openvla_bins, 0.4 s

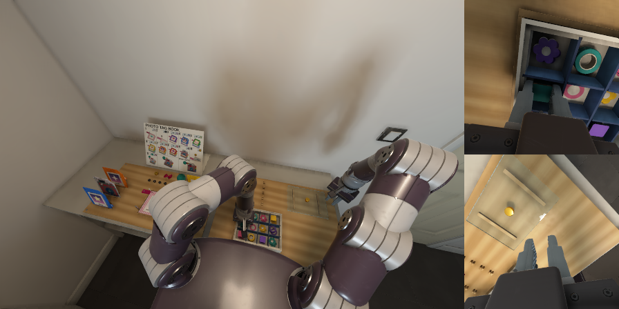R 465 212 732, 0 67 75, 61 59 -53, 20. L 57 354 808, 2 67 74, 98 14 -16, 26. Base. Camera 1712, 0 -67 -74

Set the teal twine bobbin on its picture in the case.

128 128 128 128 128 128 53 128 128 128 127 128 128 98 128 128 128
